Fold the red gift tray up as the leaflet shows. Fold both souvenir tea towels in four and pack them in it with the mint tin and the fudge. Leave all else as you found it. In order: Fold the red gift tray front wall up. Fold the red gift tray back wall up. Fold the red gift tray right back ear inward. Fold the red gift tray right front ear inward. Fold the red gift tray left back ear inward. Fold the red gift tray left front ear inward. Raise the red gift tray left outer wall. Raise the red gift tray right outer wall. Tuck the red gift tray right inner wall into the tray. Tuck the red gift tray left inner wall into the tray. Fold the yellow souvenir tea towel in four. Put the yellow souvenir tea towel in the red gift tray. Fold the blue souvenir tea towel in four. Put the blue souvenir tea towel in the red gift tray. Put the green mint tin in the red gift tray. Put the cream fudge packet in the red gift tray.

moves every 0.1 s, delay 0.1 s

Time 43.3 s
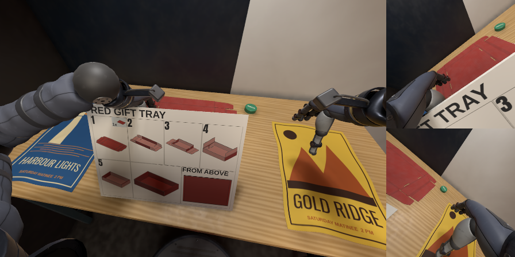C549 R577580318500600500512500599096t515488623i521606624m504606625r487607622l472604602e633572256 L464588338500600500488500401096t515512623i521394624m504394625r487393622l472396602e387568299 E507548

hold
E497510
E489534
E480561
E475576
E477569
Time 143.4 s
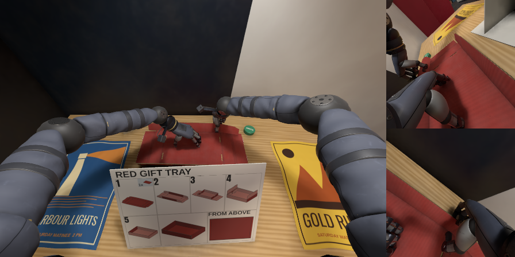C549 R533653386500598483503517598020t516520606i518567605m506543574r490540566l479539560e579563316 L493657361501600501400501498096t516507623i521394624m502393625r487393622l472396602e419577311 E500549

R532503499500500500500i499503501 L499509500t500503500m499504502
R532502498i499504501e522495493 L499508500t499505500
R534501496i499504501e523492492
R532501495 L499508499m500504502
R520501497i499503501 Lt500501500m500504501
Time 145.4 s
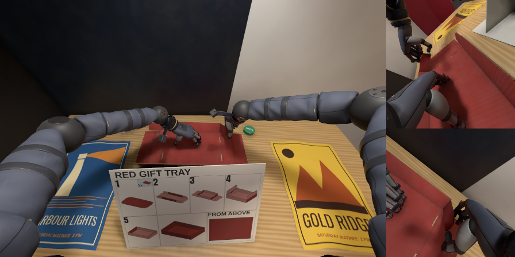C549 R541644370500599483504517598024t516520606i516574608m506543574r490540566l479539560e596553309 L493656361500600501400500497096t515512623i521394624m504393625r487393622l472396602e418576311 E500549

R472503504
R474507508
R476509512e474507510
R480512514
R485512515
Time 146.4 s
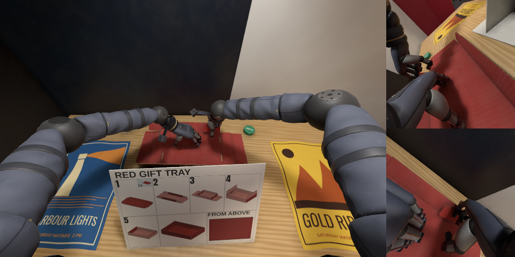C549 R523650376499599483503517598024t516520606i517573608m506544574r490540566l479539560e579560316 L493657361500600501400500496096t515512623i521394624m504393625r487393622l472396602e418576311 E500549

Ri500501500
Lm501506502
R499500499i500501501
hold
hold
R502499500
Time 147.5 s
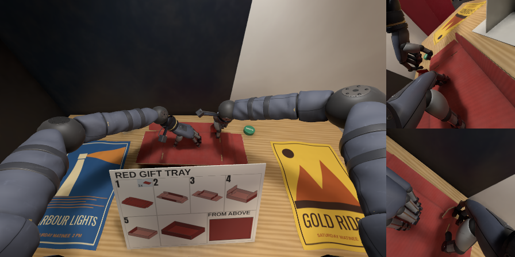C549 R531645370500599483504517599024t516520606i517574608m506544574r490540566l479539560e589554313 L493657361500600501400501496096t515512623i521394624m504393625r487393622l472396602e418576312 E500549

R543505505e525500487 Lm502506502
R537509508e517502491
R528509509e511505493 Lm502506503
R515506506e505504497
R505503503
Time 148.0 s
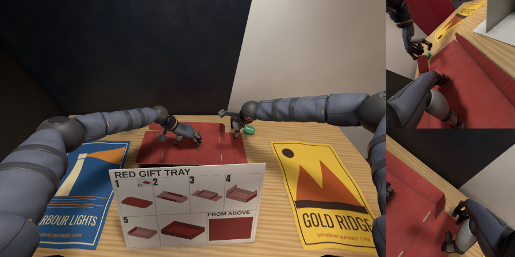C549 R551646371499599483503517598024t516520606i517574608m506544574r490540566l479539560e601554307 L493656361500600501400500496096t515512623i521394624m504394625r487393622l472396602e418576311 E500549

Lm501506502
hold
R500500501 Lm501506501
hold
Rt500499501i500501502m500500501
Rt501495508i499507510m499501511r500499505l500499501
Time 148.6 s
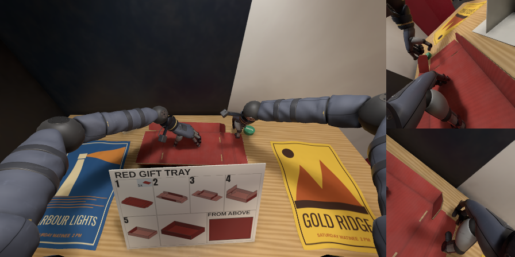C549 R553647372499599483503517598024t516520606i517574608m506544574r490540566l479539560e601554306 L493656361501600501400501496096t515512623i521394624m504394626r487393622l472396602e418576311 E500549

Rt502485516i501519517m498514535r499501525l501497513
Rt500475516i503525514m498537547r496527550l499509538 L498508498
Rt499475509i504520506m499558538r497558550l494542547
Rt500483502i504509501m500544519r498559531l491563531
Rt498493499i503506499m500526502r500544507l494553508
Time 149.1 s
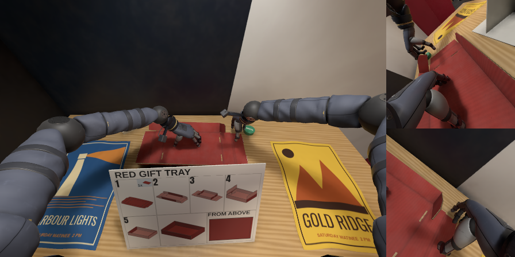C549 R553647372499599483503517598077t517497624i519600625m504575622r487561615l478546597e601554307 L493656361500600501400501496096t515512623i521394624m504394625r487393622l472396602e418576312 E500549

Rt498496499m500512499r501517498l499527495
Rr500509498l501510495
R502499498500497500500m500505500r500504499l500506497
R505495494500491500500
R508492491500485500500l499504498
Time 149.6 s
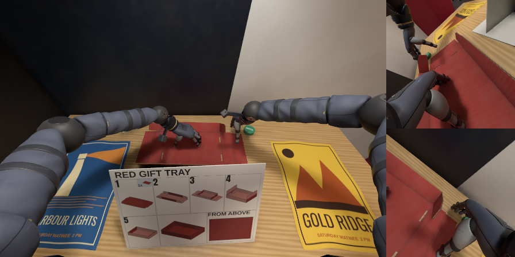C549 R553647372500599483502517599096t515488623i521606624m504606625r487606622l473600604e602554306 L493656361501600501400501497096t515512623i521394624m504394625r487393622l472396602e418576311 E500549

R510491490500483500500
R509491490500483500500
R509491490500483500500e517497486 Lm500506501
R509491490499483500500e517502486
R509490490499484500500e516499485
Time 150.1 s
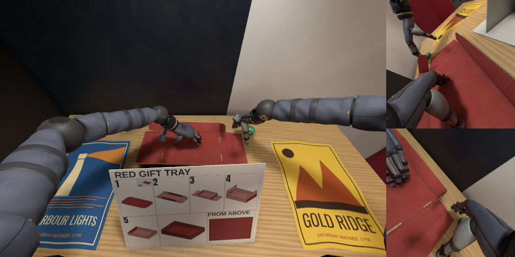C549 R558642366505599484473517595096t515488623i521606624m504606625r487607622l472604602e610550300 L493656361501600501400501496096t515512623i521394624m504394625r487393622l472396602e418576312 E500549

R509493488500484500500e514498487
R508497483500483500500e514498485
R506498480500482500500
R506500478499483500500 Lm501505502
R505499479499483500500
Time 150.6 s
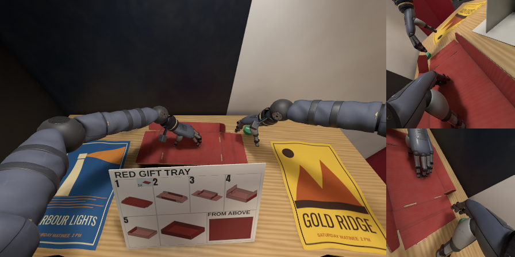C549 R562638358510599486444517581096t515488623i521606624m504606625r487607622l472604602e618550292 L493656361500600501400500497096t515512623i521394624m504394625r487393622l472396602e418576312 E500549

R506500479499483500500
R506500479500483500500
R506500479500483500500 Lm501506503
R505500479500482500500
R506499479500482500500e508500487
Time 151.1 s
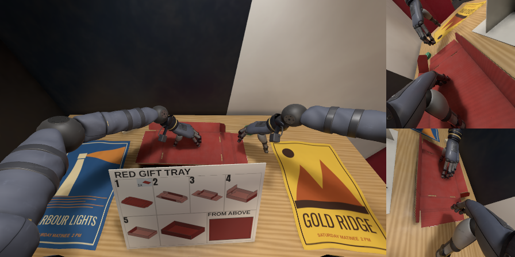C549 R566637346514599490422517560096t515488623i521606624m504606625r487607622l472604602e625551283 L493656361500600501400500497096t515512623i521394624m504393625r487393622l472396602e418576312 E500549

R505500476499485500500e507498488
R502501470499489500500
R499502466500491500500
R498503465500492500500 Lm501505501
R498503464499493500500
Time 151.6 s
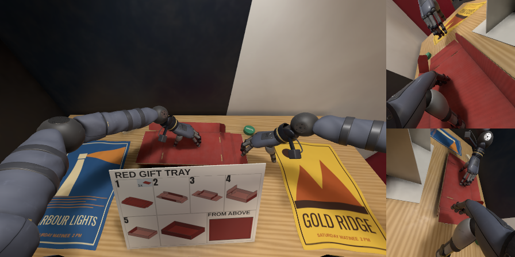C549 R567638329516599495408517537096t515488623i521606624m504606625r487607622l472604602e632552272 L493656361501600501400501497096t515512623i521394624m504394626r487393622l472396602e418576312 E500549

R498503464499493500500
R497506469499494500500
R495513478
R493519486500500500500
R493521489500501500500
